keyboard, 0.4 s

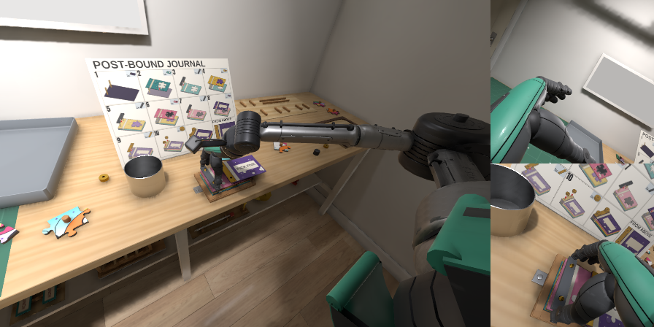R -38 392 393, -4 100 -7, -49 4 87, 90, tips 17 1 125, 22 101 125, 4 109 125, -13 111 120, -29 107 101. L -470 153 -114, 17 14 98, 89 41 -21, 96, tips 15 12 123, 21 -106 124, 4 -106 125, -13 -107 122, -28 -104 102. Base. Head -37 29. Camera 439, 10 64 76, 99 -15 0

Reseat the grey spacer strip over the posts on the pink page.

R> f7 x15
